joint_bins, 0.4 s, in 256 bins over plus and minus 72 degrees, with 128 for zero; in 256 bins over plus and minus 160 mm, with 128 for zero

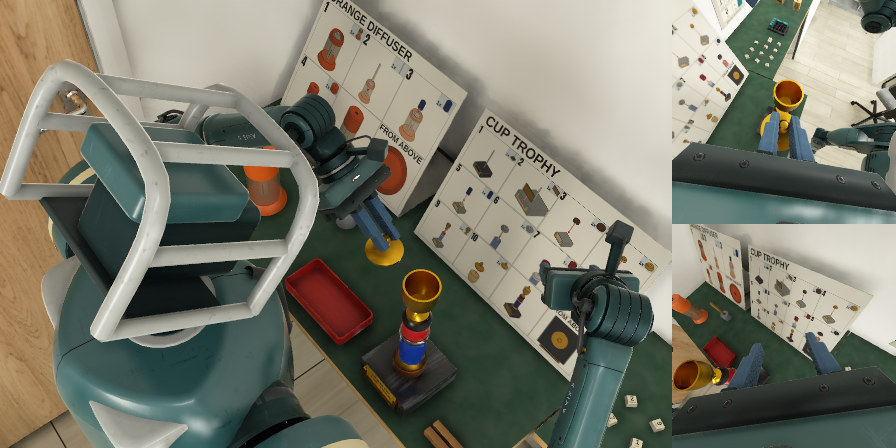R joints 47 26 -25 100 -117 84 -14, 559 -107 1115, 42 60 -68, 81 -58 0, 59. L joints 37 46 -29 132 -99 79 -10, 379 89 1103, 21 -68 -70, -96 -29 -1, 14. Torso joints 480. Base. Camera -41 -436 2021, 32 51 -80, 84 -54 0

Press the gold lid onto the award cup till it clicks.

128 128 128 128 128 128 128 136 131 125 126 127 128 129 129 1 128 128 128 128
